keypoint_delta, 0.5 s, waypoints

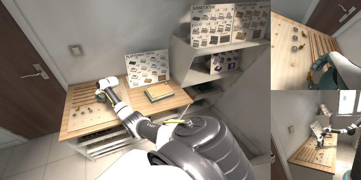R -257 648 508, 0 100 0, -97 0 26, 37, tips 15 21 124, 23 73 126, 6 73 125, -10 40 66, -21 39 59. Base. Head -40 46. Camera 707, 0 73 69, 100 0 0

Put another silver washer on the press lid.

R501499499505501498496501501t500500500r500500500l499500500 B498582578
